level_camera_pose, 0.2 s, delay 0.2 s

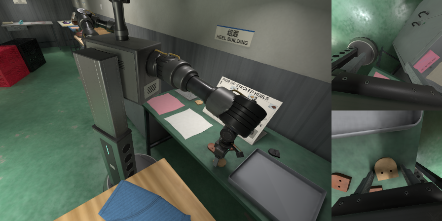R 313 707 528, -1 100 0, -71 -1 -71, 75. L -350 483 1303, 0 100 0, 57 0 82, 110. Base. Camera 723, 2 59 81, 100 -3 0
R578677382499600500429499429075 L413621576500600500557500582110 B500500500

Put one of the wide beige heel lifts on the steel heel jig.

R578677382499600500430499429050
